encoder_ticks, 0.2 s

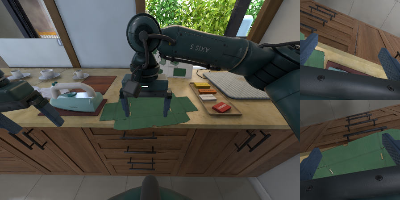R joints 107 13 -79 101 -71 101 -88, 352 13 1048, 0 0 -100, 0 100 0, 110. L joints 8 110 16 127 -57 90 -133, 302 318 1047, 5 -11 -99, -12 99 -11, 110. Torso joints 324. Base. Head 0 36. Camera 117 0 1268, 81 0 -59, 0 -100 0
3263,2199,1153,3202,1244,3198,1044,110,2142,3300,2225,3496,1403,3069,540,110,324,0,0,2048,2050,2457

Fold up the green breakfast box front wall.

3264,2198,1154,3201,1246,3199,1044,110,2207,3251,2158,3468,1390,3073,554,110,323,0,0,2048,2050,2457
